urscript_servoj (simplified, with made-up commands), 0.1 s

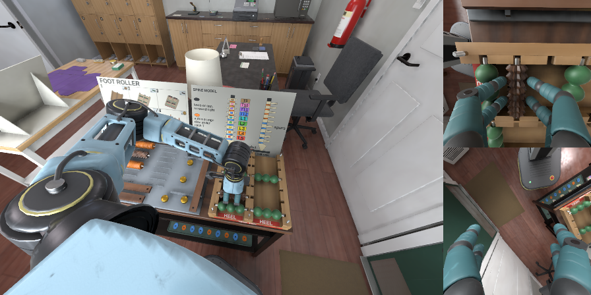R joints 122 84 -91 132 113 -110 -29, 316 -302 315, 0 0 -100, 16 99 0, 112, tips 19 -66 131, 19 66 131, -19 66 131, -19 -66 131. L joints 74 51 -98 125 -110 79 100, 353 149 49, 0 0 -100, 91 41 0, 31, tips 19 23 131, 19 -24 131, -19 -24 131, -19 23 132. Torso joints 665. Base. Head 33 49. Camera 118 42 603, 55 36 -75, 55 -84 0
right: servoj([2.1240, 1.4723, -1.5967, 2.2997, 1.9763, -1.9137, -0.5132])
right: rq_move(0)
right: set_thumb([0.019, -0.066, 0.131])
right: set_index([0.019, 0.066, 0.131])
right: set_middle([-0.019, 0.066, 0.131])
right: set_ring([-0.019, -0.066, 0.131])
left: servoj([1.2951, 0.8901, -1.7138, 2.1766, -1.9202, 1.3852, 1.7530])
left: rq_move(184)
left: set_thumb([0.019, 0.023, 0.131])
left: set_index([0.019, -0.024, 0.131])
left: set_middle([-0.019, -0.024, 0.131])
left: set_ring([-0.019, 0.023, 0.132])
set_torso([0.665])
set_base([0.000, 0.000, 0.0000])
set_head([0.5789, 0.8505])

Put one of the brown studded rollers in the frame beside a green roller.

left: servoj([1.3046, 0.8953, -1.7056, 2.1845, -1.9066, 1.3953, 1.7516])
left: rq_move(178)
left: set_thumb([0.019, 0.025, 0.131])
left: set_index([0.019, -0.025, 0.131])
left: set_middle([-0.019, -0.025, 0.131])
left: set_ring([-0.019, 0.024, 0.131])
set_base([0.000, 0.000, -0.0004])
